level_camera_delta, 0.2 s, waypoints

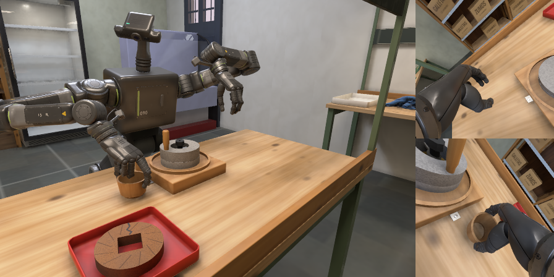R -218 347 664, 0 100 0, 95 0 -32, 74, tips 15 5 125, 24 94 126, 6 94 125, -10 40 60, -21 39 54. L 78 190 933, 0 100 -1, -69 0 73, 40, tips 15 -19 124, 24 -74 126, 6 -74 125, -10 -40 66, -21 -39 60. Base. Camera 394, 0 31 95, 100 -1 0

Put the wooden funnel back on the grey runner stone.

R501481501500500500485t502533496i499486501m500483498r500501497l500501498 L499500500500500500499t500500500i500500500m500500500r500500500l500500499 B500500500
